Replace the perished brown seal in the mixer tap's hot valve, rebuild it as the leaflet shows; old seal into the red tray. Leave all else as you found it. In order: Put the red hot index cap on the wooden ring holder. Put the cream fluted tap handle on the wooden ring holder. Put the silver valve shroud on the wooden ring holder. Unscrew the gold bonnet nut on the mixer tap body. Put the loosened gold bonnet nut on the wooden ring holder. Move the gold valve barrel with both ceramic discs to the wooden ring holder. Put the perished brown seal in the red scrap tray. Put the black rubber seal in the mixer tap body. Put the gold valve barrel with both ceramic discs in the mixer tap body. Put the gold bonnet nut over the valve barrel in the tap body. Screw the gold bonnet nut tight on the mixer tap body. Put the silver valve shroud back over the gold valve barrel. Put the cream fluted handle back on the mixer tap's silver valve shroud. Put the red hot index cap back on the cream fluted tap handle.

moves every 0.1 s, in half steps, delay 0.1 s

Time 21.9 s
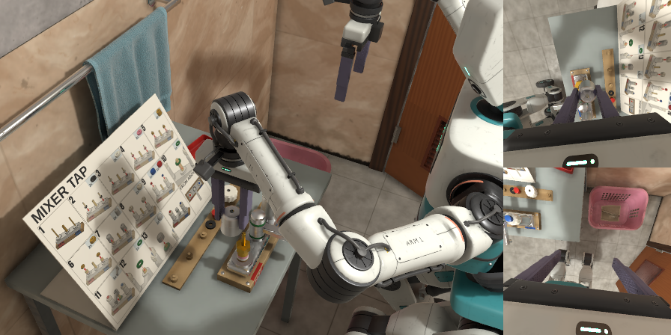C543 R566670509500600500544500590128e621623557 L493696419501600500409501541042e539650363

L430558517
L434564515
L441570513
L448572512
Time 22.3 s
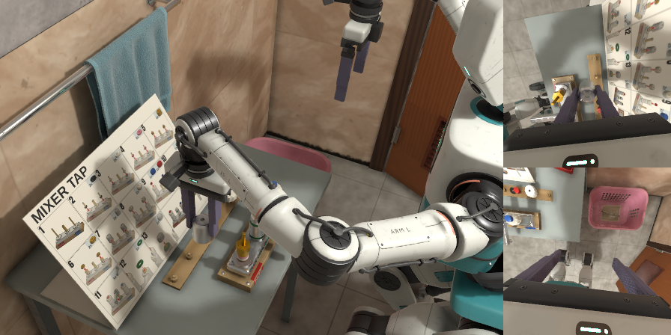C543 R566670509500600500544500590128e621623557 L481709422501600500409501541042e534654372

L465566508
L480556504
L492536500
L497520500
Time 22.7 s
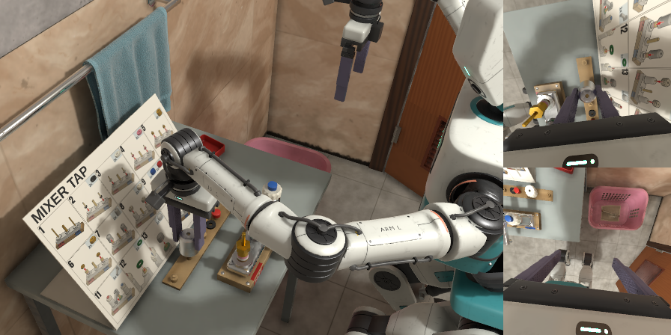C543 R566670509500600500544500590128e621623557 L476720423500600500409500541042e533659375

L500508500
hold
hold
L500516500
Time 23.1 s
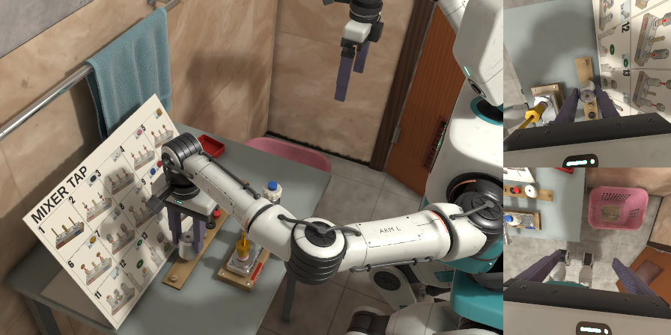C543 R566670509500600500544500590128e621623557 L476721423500600500409500541042e533659375

L500530500
L500528500e501502499
L500514500e500496500
L500504500e501500499
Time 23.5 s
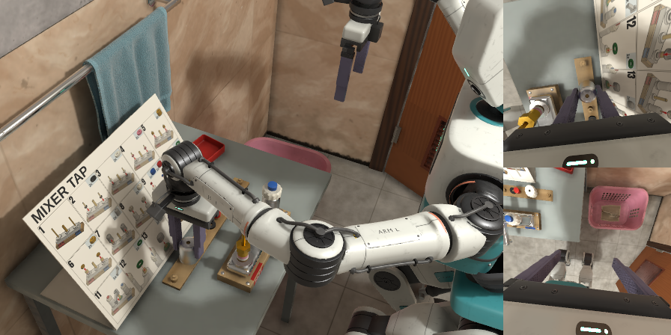C543 R566670509500600500544500590128e621623557 L476726423500600500409500541042e533660374

hold
hold
hold
L500502500500500500514
L500502500500500500513
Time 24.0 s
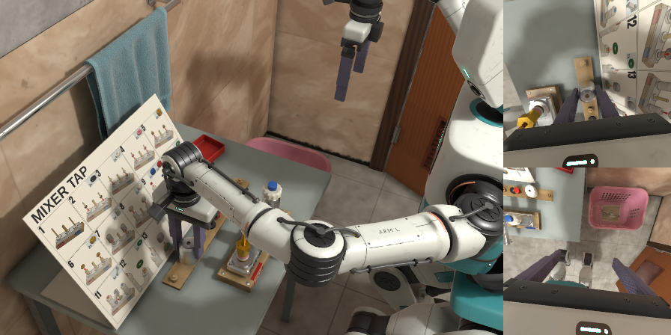C543 R566670509500600500544500590128e621623557 L476727423500600500409500541042e533660374

hold
hold
hold
L500500500
L500496500
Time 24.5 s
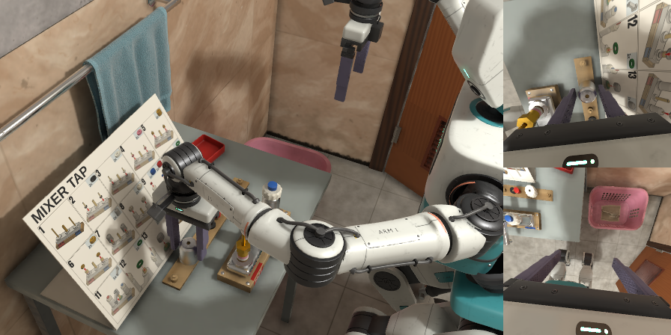C543 R566670509500600500544500590128e621623557 L476727423500600500409500541055e533660374

L500488500
L500476500
L500460500
L503446500500502500487
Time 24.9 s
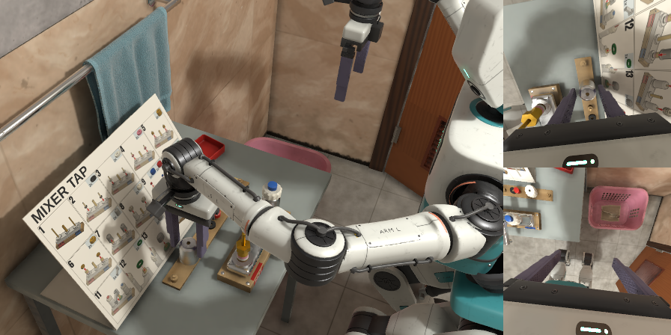C543 R566670509500600500544500590128e621623557 L476720423500600500409500541055e533659374

L514442497500522500500
L530442495500546500500
L543446489500572500500
L552452488499592499500e517480464
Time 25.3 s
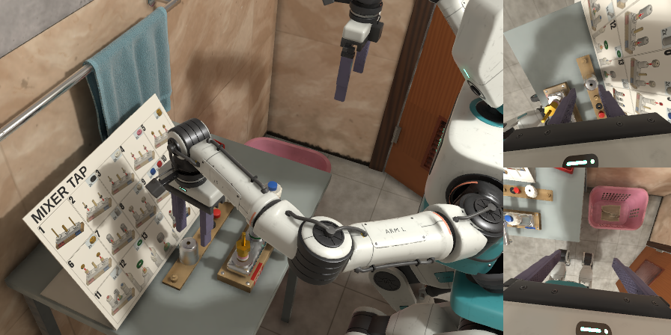C543 R566670509500600500544500590128e621623557 L482709422499600500427499568042e535655370

L556456487499600499500
L559458487500602497500
L562462487500602497500
L563466485499600499500
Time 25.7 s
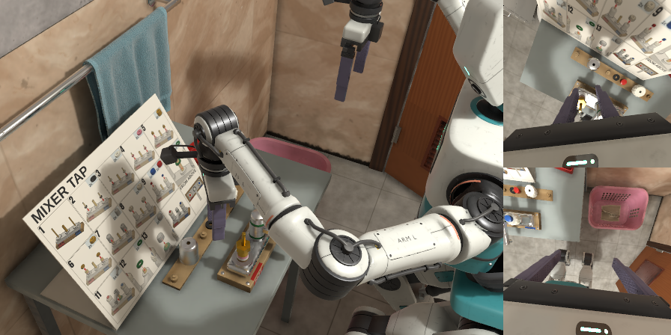C543 R566670509500600500544500590128e621623557 L496699419499600500505500600042e539653362

L560482485500582500500e520496467
L555502488500558497500
L534534493500530497500
L513562498
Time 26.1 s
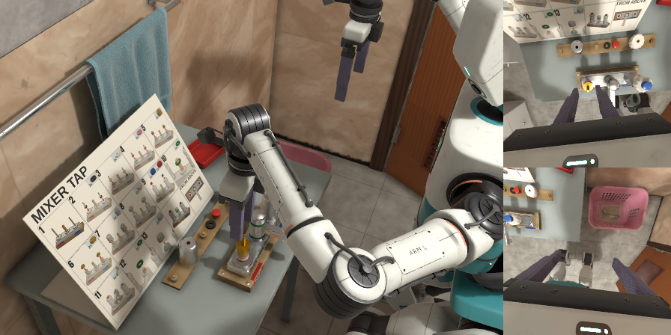C543 R566670509500600500544500590128e621623557 L506702416499600500541500591042e543654355

L500566500
L500552500
L500532500
L500518500500500500460
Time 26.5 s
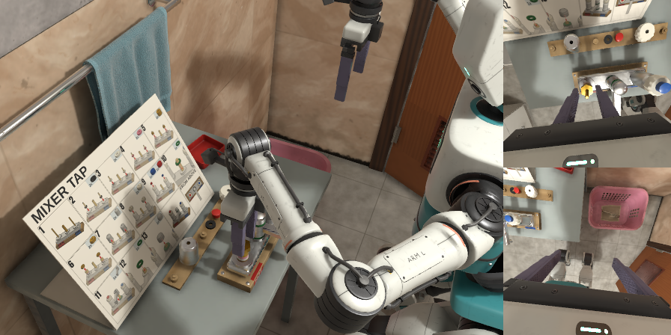C543 R566670509500600500544500590128e621623557 L505712416500600500540500592042e543658353

L500508500500500500460
L500502500500500500460
L500500500500500500461
hold
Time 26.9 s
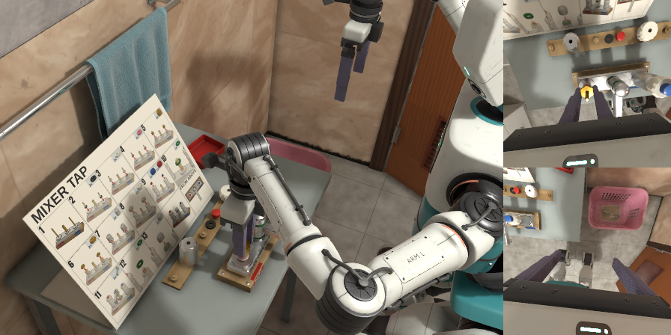C543 R566670509500600500544500590128e621623557 L506713416500600500540500592028e543658353

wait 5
L500500500500470500500
L500500500500436500500
L500500500500414500500e503494497
L500500500500402500500
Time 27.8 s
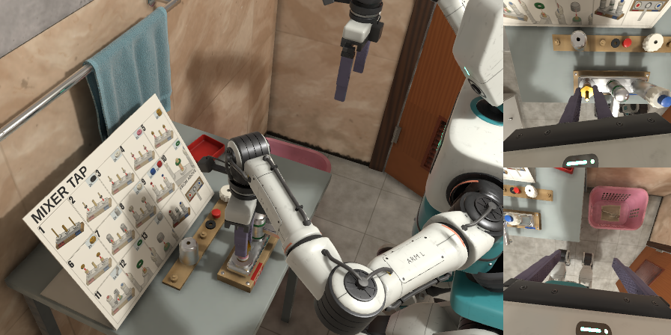C543 R566670509500600500544500590128e621623557 L506713416500600500501500600028e544658353

L500500500500396500500
L500500500500396500500
L500500500500396500500
L500500500500396500500e503494497
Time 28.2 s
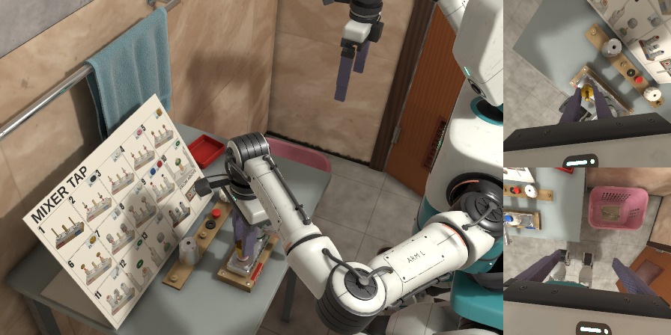C543 R566670509500600500544500590128e621623557 L506713416500600500430500571028e543658353

L500500500500396500500
L500500500500396500500
L500500500500396500500
L500500500500396500500e503496497
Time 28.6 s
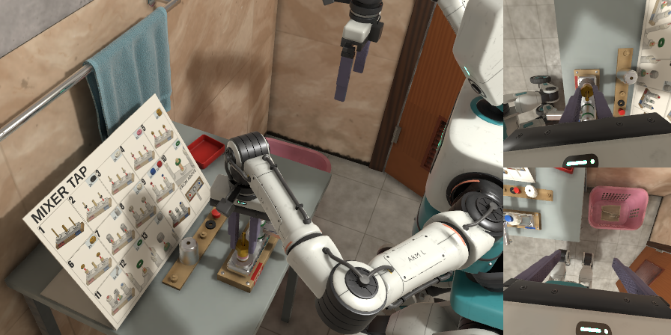C543 R566670509500600500544500590128e621623557 L505713417500600500400500510028e544658353

L500500500500396500500
L500500500500394500500
L500500500500394500500e503496497
L500500500500396500500
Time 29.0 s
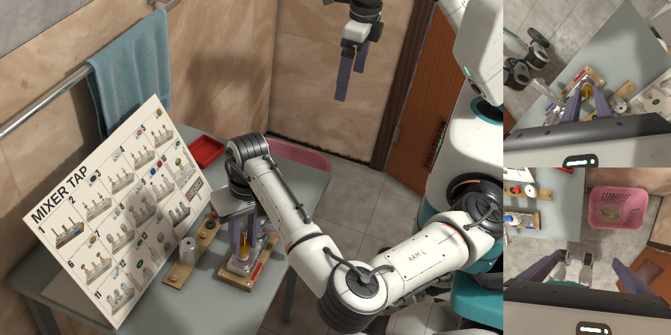C543 R566670509500600500544500590128e621623557 L505713416500600500430500428028e544657353

L500500500500396500500
L500500500500396500500e501496499
L500500500500396500500
L500500500500396500500
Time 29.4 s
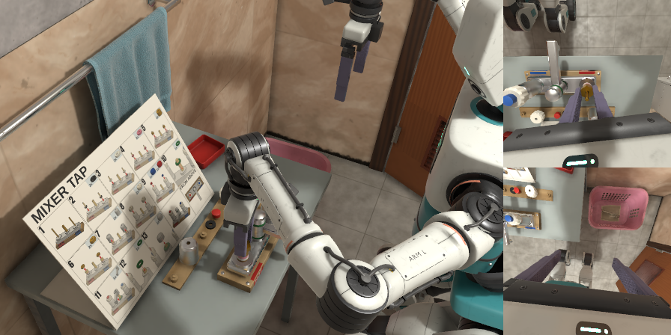C543 R566670509500600500544500590128e621623557 L505713416500600500502500400028e544656353

L500500500500396500500e501496499
L500500500500396500500
L500500500500396500500
L500500500500396500500e500492503
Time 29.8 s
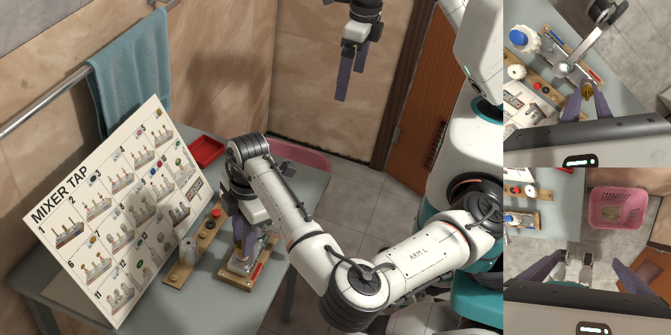C543 R566670509500600500544500590128e621623557 L505713416500600500572500431028e544656353

L500500500500396500500
L500500500500398500500
L500500500500408500500
L500500500500424500515
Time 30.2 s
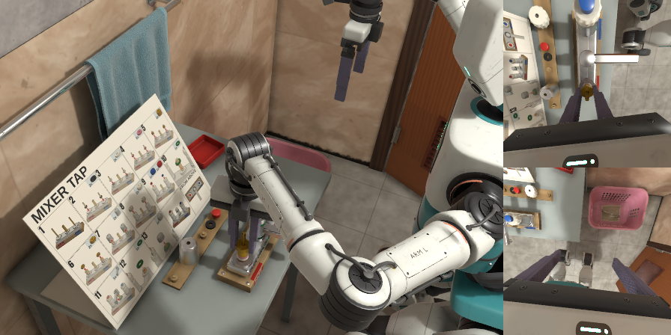C543 R566670509500600500544500590128e621623557 L505713416500600500600500499028e544655353

L500500500500456500514
hold
hold
hold
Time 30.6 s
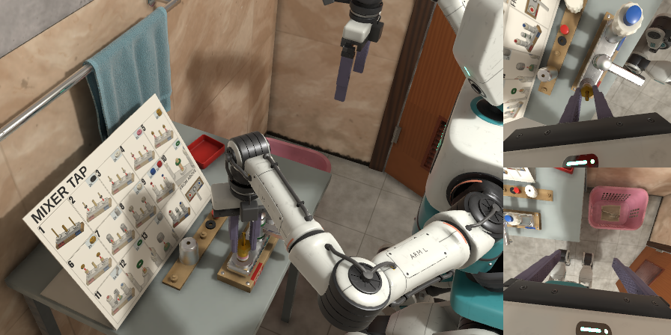C543 R566670509500600500544500590128e621623557 L505713416500600500598500518036e544655353

hold
L500500500500504500500
L500500500500530500500
L500500500500560500500e501498499
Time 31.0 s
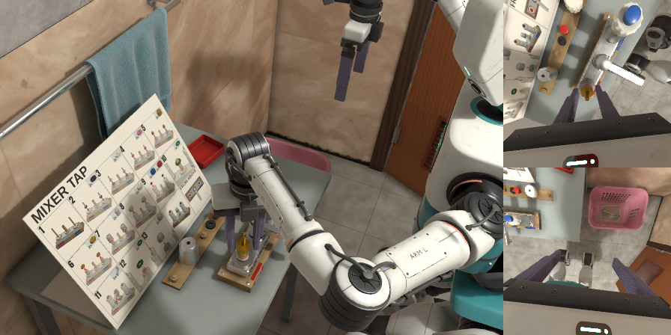C543 R566670509500600500544500590128e621623557 L505713416500600500599500514042e544655353

L500500500500582500500
L500500500500596500500
L500500500500602500500
L500500500500604500500e501498499
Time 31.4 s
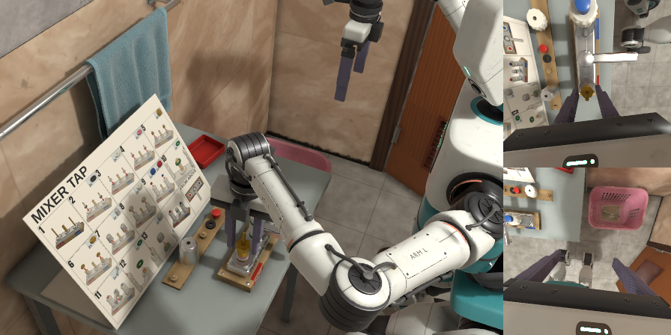C543 R566670509500600500544500590128e621623557 L505713416500600500582500443042e544656353

L500500500500604500500
L499500501500602500500
L500500500500602500500
L500500500500602500500
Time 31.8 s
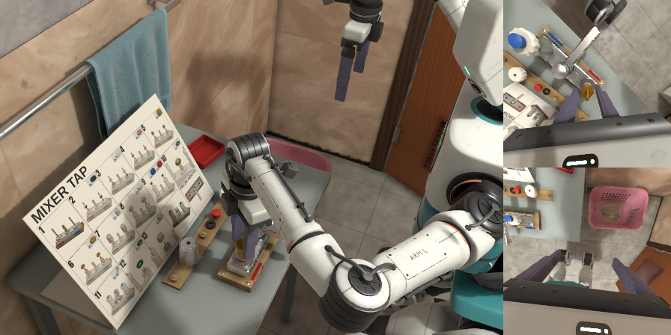C543 R566670509500600500544500590128e621623557 L505713416500600501528501404042e544656353

L500500500500602500500e500500500
L500500500499604501500
L500500500499604501500
L500500500500602500500e500500500
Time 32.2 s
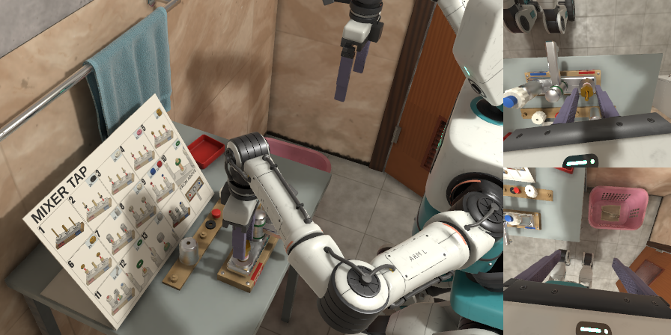C543 R566670509500600500544500590128e621623557 L505712417500600501452500412042e544657353

L500500500499602499500
L500500500499602501500
L500502500500602500500
L500500500500604500500e501498499
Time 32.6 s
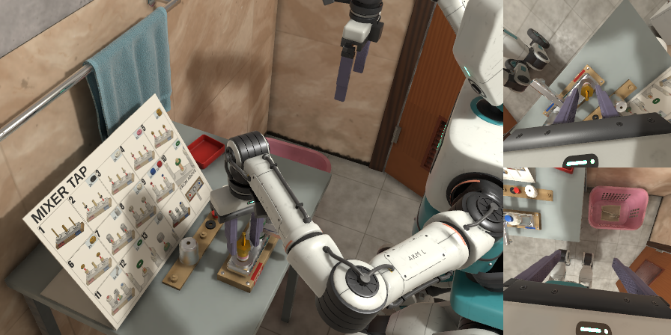C543 R566670509500600500544500590128e621623557 L505713417500600500404500471042e544657353

L500500500500604500500
L500498500500602500500
L500500500500602500500
L500500500500602500500
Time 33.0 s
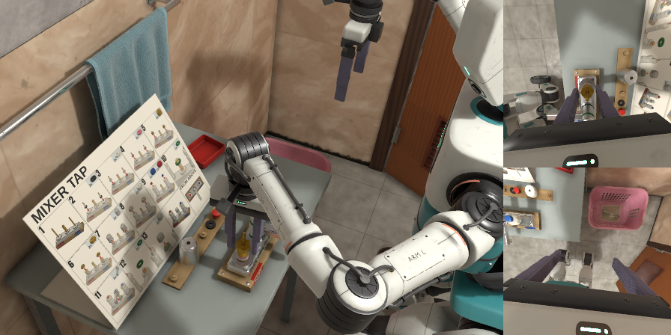C543 R566670509500600500544500590128e621623557 L505713416501600500417500556042e544658353

L500500500501602501500e501498499
L500500500501604501500
L500500500500604500500
L500500500499600501500
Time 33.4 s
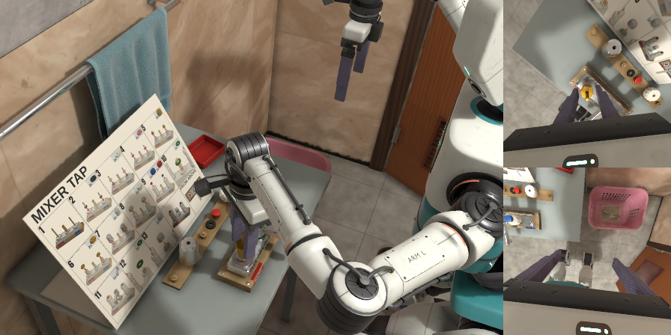C543 R566670509500600500544500590128e621623557 L506713416500600500481500598042e544658353

L500500500500588500500
L500500500500572500500e501498499
L500500500500544500500
hold
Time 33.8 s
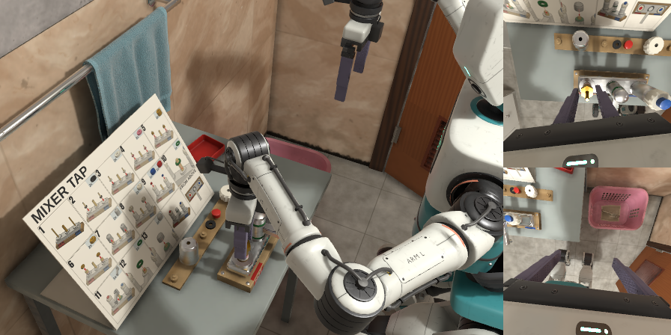C543 R566670509500600500544500590128e621623557 L505713416500600500533500594042e543658353

L500500500
L500500500500498500460
L500500500500500500460
L500500500500500500460
hold
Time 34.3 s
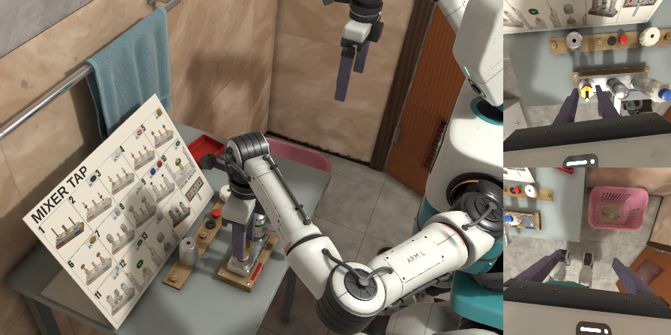C543 R566670509500600500544500590128e621623557 L505712416500600500534500594038e543658353

L500500500500500500472
hold
hold
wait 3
L500500500500470500500
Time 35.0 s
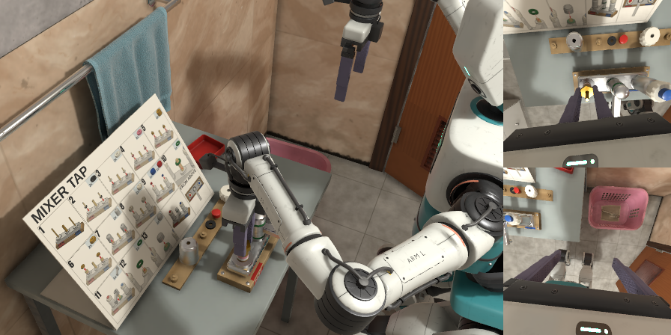C543 R566670509500600500544500590128e621623557 L505712416500600500534500594028e543658353

L500500500500436500500
L500500500500414500500
L500500500500404500500e503494497
L500500500500400500500
